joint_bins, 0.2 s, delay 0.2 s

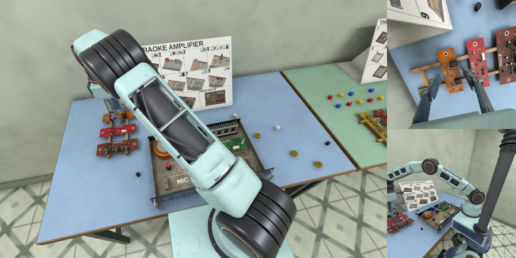R joints -38 58 -12 60 12 63 116, 580 344 43, 0 0 -100, -100 0 0, 65. Torso joints 318. Base. Camera -9 120 644, 58 -12 -81, -21 -98 0

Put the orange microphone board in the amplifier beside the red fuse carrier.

128 129 128 127 128 128 128 120 128 128 128 128
